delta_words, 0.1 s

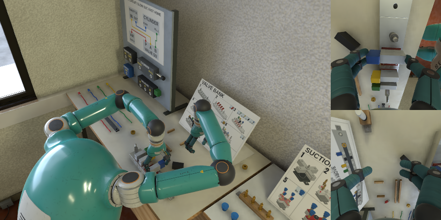R 163 921 913, 0 100 0, -81 0 -58, 59, tips 0 -38 137, 12 37 138, -12 38 138. L -30 969 837, 1 100 1, -81 1 -58, 79, tips 0 49 146, 12 -46 147, -12 -47 147. Base. Camera 1048, 1 61 79, 100 -1 0

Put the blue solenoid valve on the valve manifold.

Rt500499499i500500499m500501501 L down 1 away 1 tipaway 1 close 14t500482499i500514499m500514499 B500500500
